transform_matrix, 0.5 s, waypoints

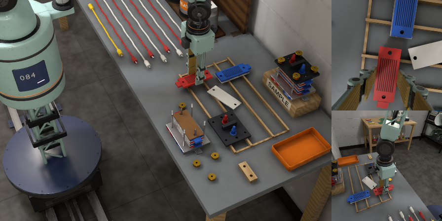R 352 600 63, 0 0 -100, 100 -1 0, 51. Base. Camera 1538 -120 1428, -59 29 -75, 45 89 -1
matrix: 0.012 1.000 -0.002 0.352 1.000 -0.012 0.000 0.600 0.000 -0.002 -1.000 0.063; gripper: 0.051
base: 0.000 0.000 0.000

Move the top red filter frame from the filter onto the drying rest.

matrix: 0.014 1.000 -0.002 0.353 1.000 -0.014 -0.001 0.600 -0.001 -0.002 -1.000 0.047; gripper: 0.043
